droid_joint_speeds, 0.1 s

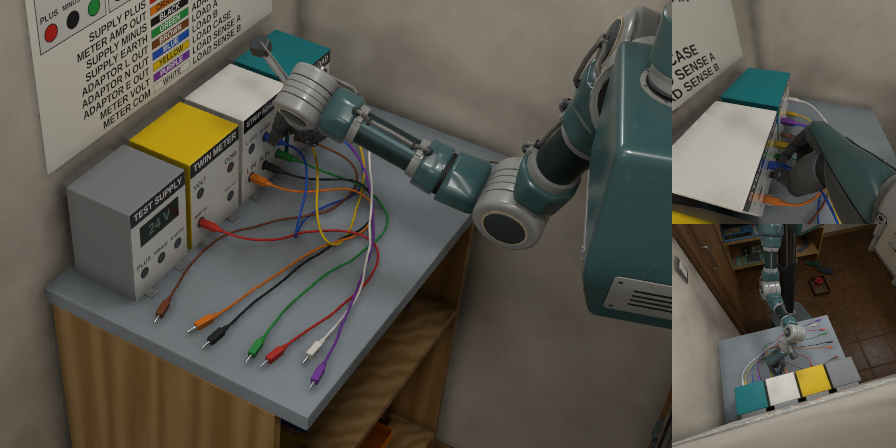R joints 16 19 9 89 -23 -88 112, 538 -463 106, 51 -14 -85, -41 -91 -10, 0, tips 13 38 123, 16 57 125, 7 45 63, -10 43 56, -22 41 51. Torso joints 860. Base. Camera 215 922 1104, 12 -76 -63, -98 -21 6

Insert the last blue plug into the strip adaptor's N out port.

[0.04, 0.07, -0.13, -0.02, 0.06, -0.08, 0.10, 1.00, -0.036, -0.001, 0.004, -0.006, -0.012, -0.008, 0.000, 0.000, 0.000, 0.000, 0.000, 0.000, 0.000, 0.000, 0.000, -0.010, 0.000, 0.000, 0.00]
